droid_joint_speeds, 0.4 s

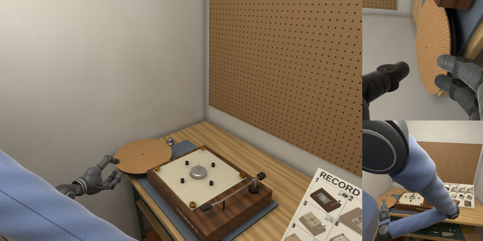R joints 31 43 -104 131 83 -36 -170, 568 -92 138, 94 21 -28, -27 -6 -96, 35, tips 0 -30 177, 15 28 178, -15 28 178. Torso joints 898. Base. Camera 122 -862 796, 67 58 -47, 63 -77 -5

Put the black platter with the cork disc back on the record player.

[-0.43, -0.07, 0.43, -0.29, -0.36, 0.23, 0.14, 0.76, 0.000, 0.000, 0.000, 0.000, 0.000, 0.000, 0.000, 0.000, 0.000, 0.002, 0.000, 0.000, 0.000]
